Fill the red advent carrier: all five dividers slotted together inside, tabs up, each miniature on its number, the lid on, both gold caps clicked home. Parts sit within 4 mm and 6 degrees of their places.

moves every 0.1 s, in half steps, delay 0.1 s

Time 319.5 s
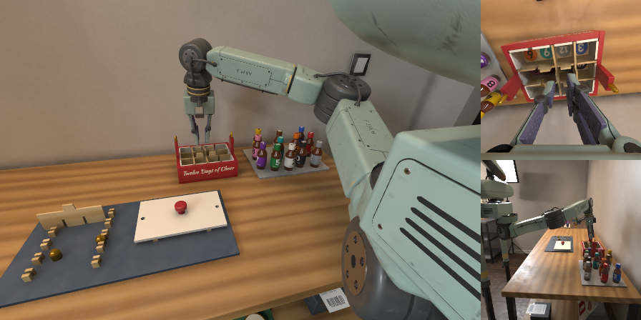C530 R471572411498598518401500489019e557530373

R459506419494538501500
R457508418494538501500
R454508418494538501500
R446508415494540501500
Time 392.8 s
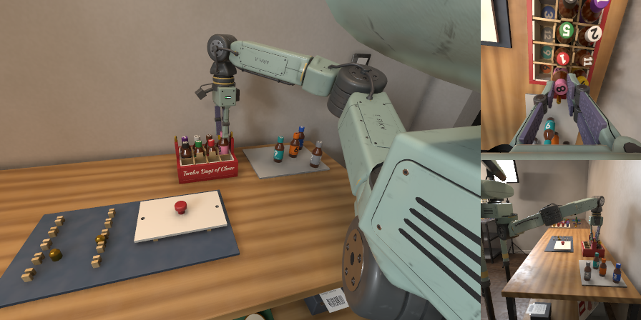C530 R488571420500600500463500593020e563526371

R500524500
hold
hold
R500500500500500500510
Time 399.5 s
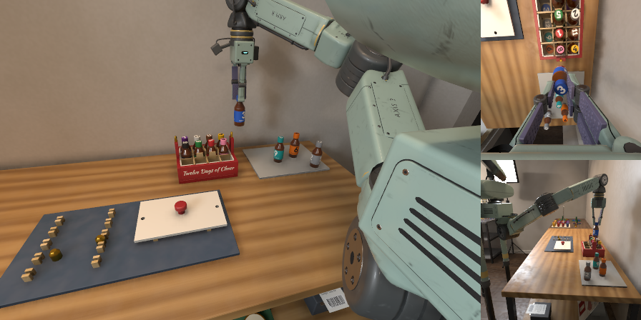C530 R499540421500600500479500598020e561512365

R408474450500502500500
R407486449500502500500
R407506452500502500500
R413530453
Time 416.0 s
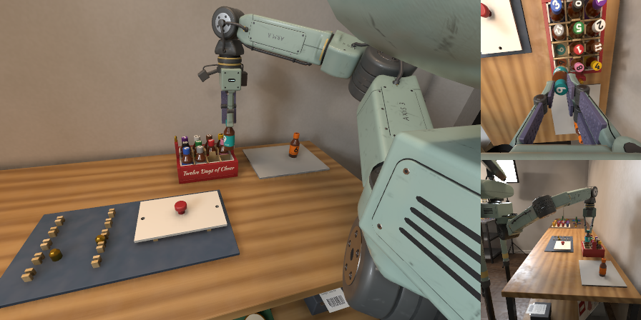C530 R491556408500600500483500599020e570515365

R446520490
R475516495
hold
R500500500
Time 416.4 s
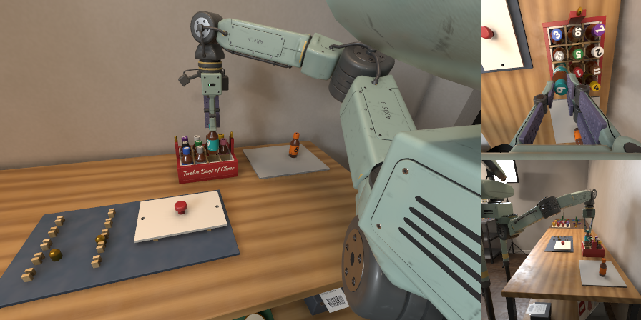C530 R481559406500600500483500599020e560515367

hold
hold
R502510501
R502520501
R500524500
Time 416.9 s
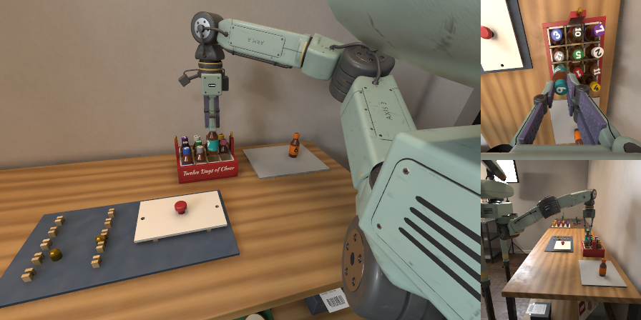C530 R481559406500600501483499599020e561516367

R500524500
R500524500
R500526500
R500534500
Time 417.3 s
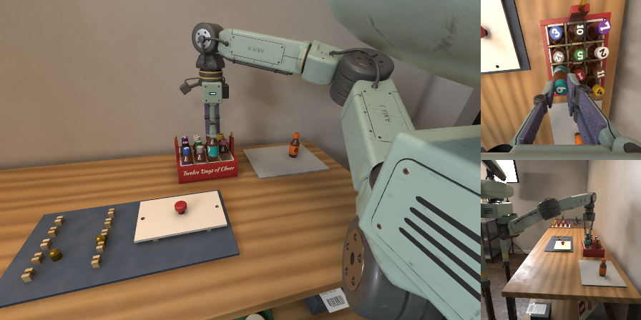C530 R481565406500600500483500599020e562518368

R500544500
R500548500
R500542500
R500526500
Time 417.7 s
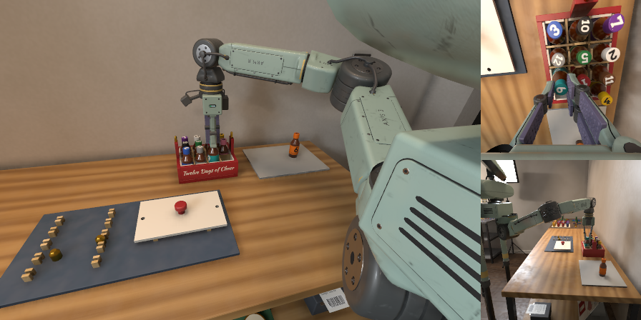C530 R481573406500600500483500599020e563522370

hold
hold
R500500500500500500510
hold
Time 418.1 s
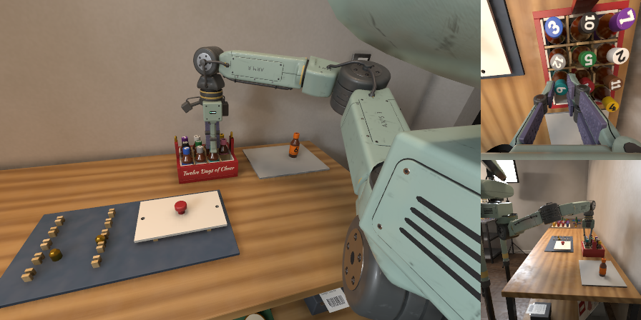C530 R481577406500600501483499599020e564523370

hold
hold
R500494500
R500470500
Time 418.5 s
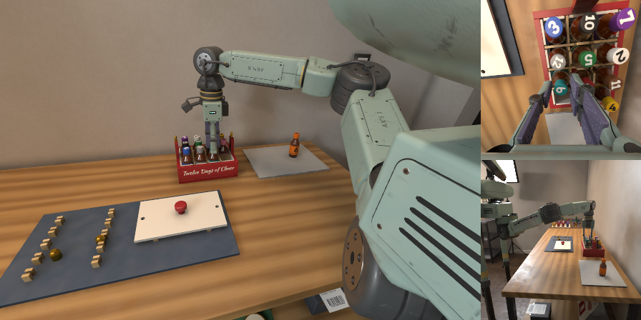C530 R481577406500600501483499599030e564523370

R506442502
R528430512500498500500
R554438524498496499500
R576460534
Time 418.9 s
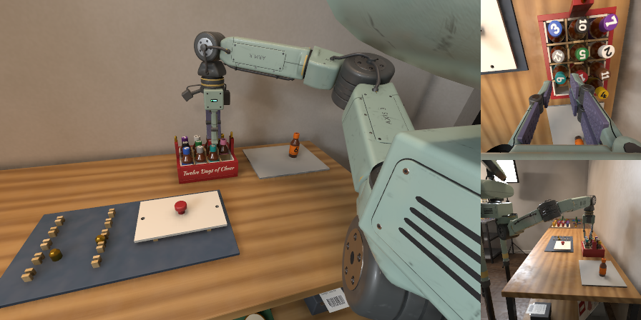C530 R483567407500600501482499598030e564519368

R588480541500496500500
R596498543500496500500
R598508545500496500500
R596516543500496500500
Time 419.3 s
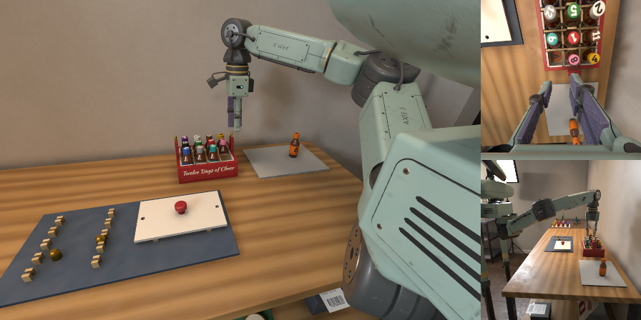C530 R501561415500600500479500598030e574519365

R595516542500496500500
R595518542
R599518543500498500500
R595518542500496500500
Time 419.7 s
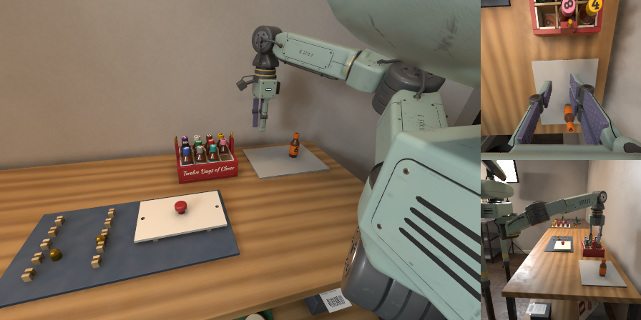C530 R522565425499600500477500597030e585522362

R596518543501496498500
R595518542499496497500
R591518540
R580514535500498500500
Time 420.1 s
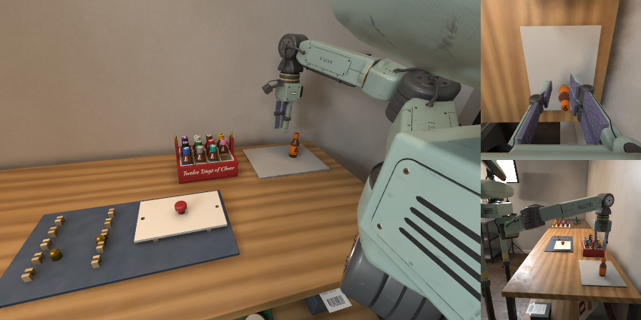C530 R542568434500600500474500597030e591526360

R560512526
R533506515501498498500
hold
hold
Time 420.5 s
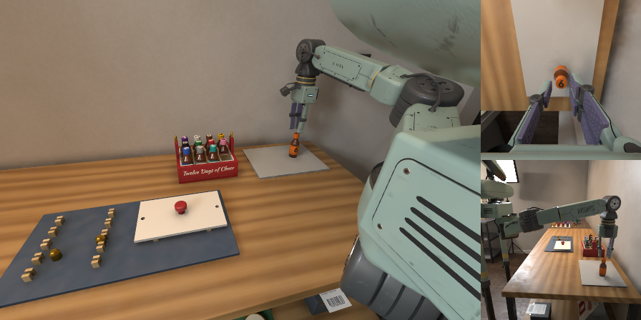C530 R555571440499600499473500596030e594528360

hold
R500514500
R500528500
R500534500502500501500
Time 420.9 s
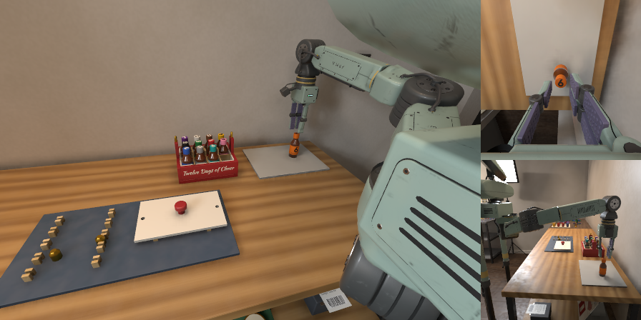C530 R555572440500600500473500596030e594529360

R500530500
R500518500
hold
hold
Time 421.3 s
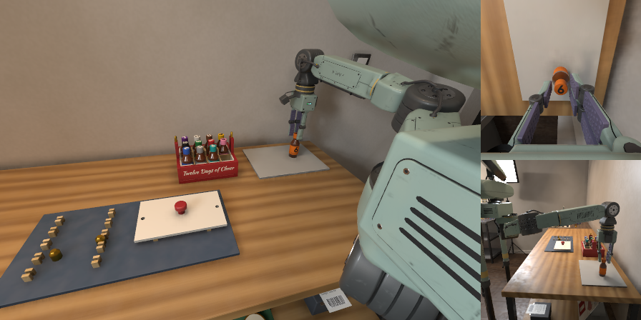C530 R555578440500600500473499596030e596531360

R500500500500500500484
hold
hold
hold
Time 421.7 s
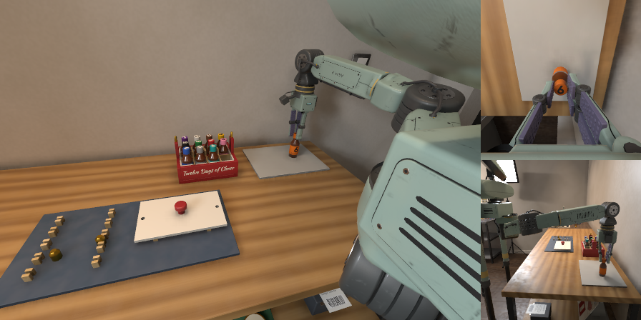C530 R555578440500600501473499596020e596531360

hold
hold
R497496498
R486476488500498500490
R470454477500496500500
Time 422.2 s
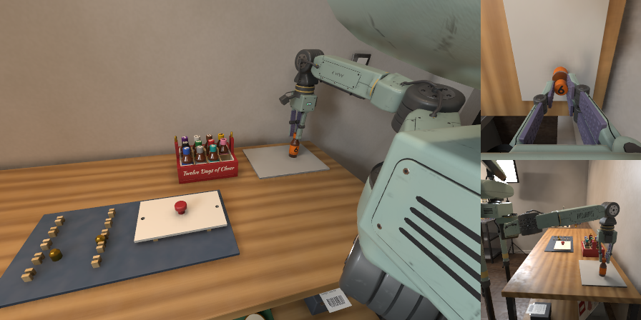C530 R555578439500600501473499596020e596531360

R443454459500496500500
R424468444500496500500
R416478438498494499500
R415478437497494501500e488474497
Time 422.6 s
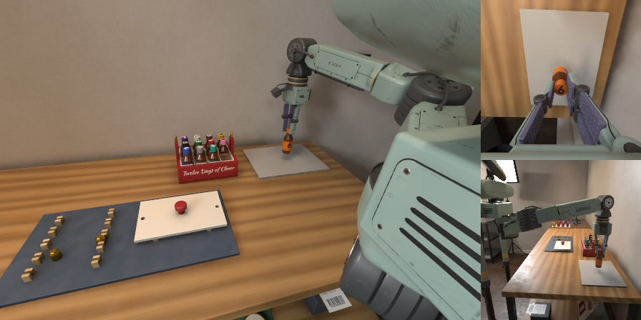C530 R544570432500600501470499595020e595526358

R415478437499494502500
R415478437499494502500
R415478437500494500500
R415478437500494500500
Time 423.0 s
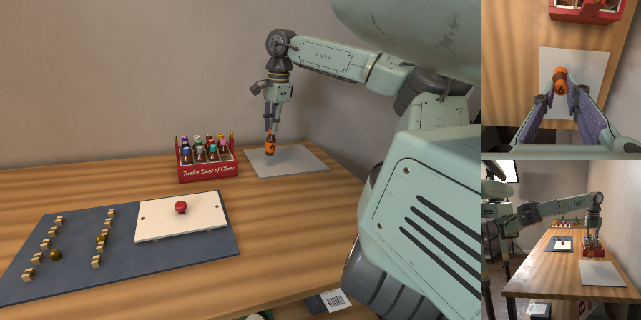C530 R526565418500600501466499594020e592521358

R413478439499494502500
R412480448497494501500
R406486478497494501500
R405492508500494500500
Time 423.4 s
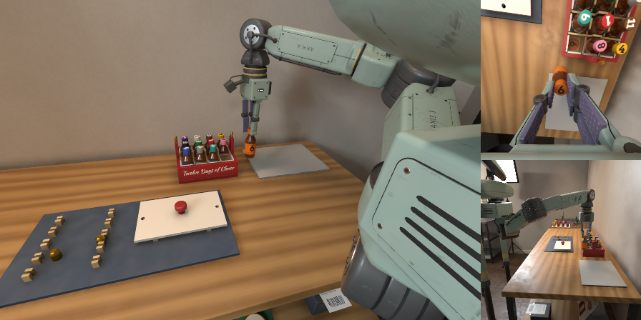C530 R508561406500600500462500592020e584517360

R425508524500496500500
R450520524502496501500
R478516514
R494506505
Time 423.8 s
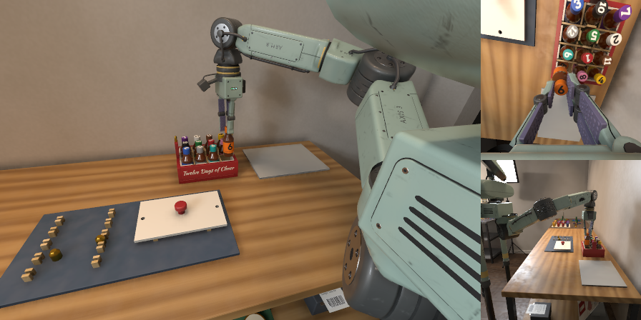C530 R492562409500600500458501591020e570518366

hold
hold
R500508500
R500518500
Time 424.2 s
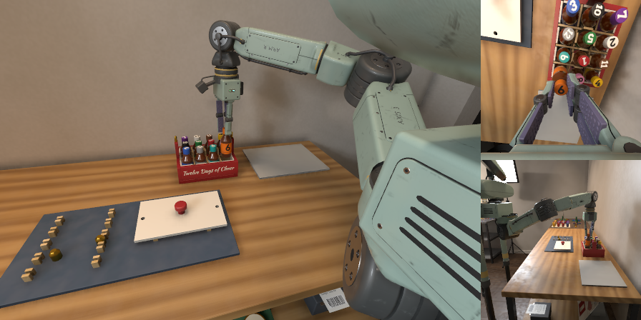C530 R491563409500600500458500591020e569518367

R500526500
R500530500
R500532500
R500536500
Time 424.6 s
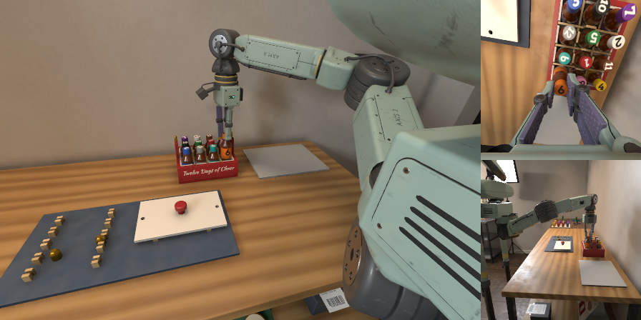C530 R491568409500600500458500591020e570521367

R500540500
R500538500
R500522500
R500506500
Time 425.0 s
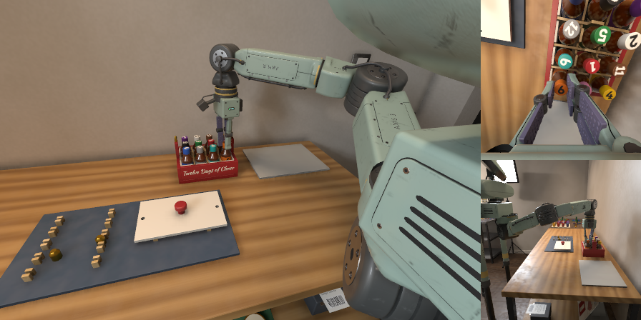C530 R491576409500600500458500591020e571524369

hold
hold
R500500500500500500510
hold
hold
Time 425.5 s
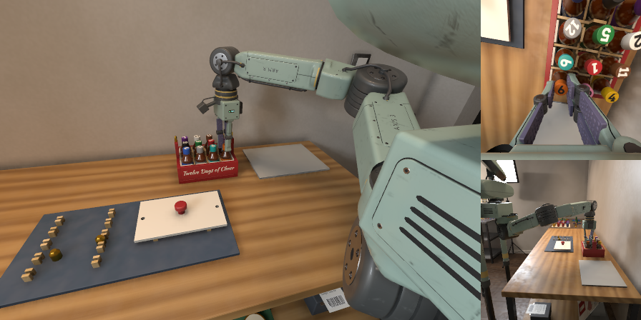C530 R491577409500600500458500591020e571525369

hold
hold
hold
R500484500
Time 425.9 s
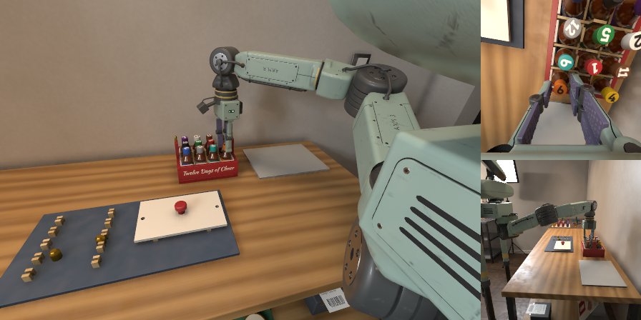C530 R491577409500600500458500591030e571525369

R500456500500498500500
R497438493500488500500
R492442483500474500500
R486462474500464500500
